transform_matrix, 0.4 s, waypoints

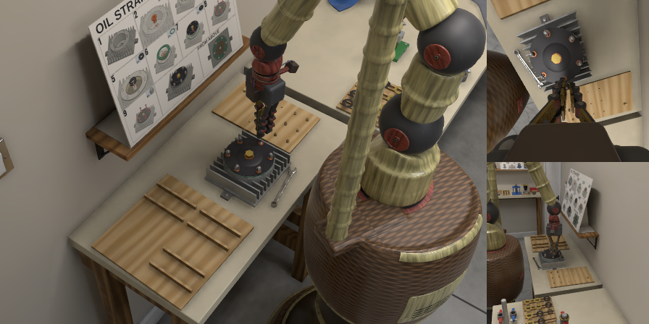R 363 147 110, 1 -1 -100, 98 19 1, 6. Camera -601 755 1329, 56 -32 -77, -47 -88 3
matrix: -0.190 0.982 0.010 0.363 0.982 0.190 -0.009 0.147 -0.011 0.008 -1.000 0.110; gripper: 0.006

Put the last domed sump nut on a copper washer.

matrix: -0.255 0.967 0.000 0.356 0.967 0.255 0.005 0.154 0.005 0.002 -1.000 0.098; gripper: 0.000
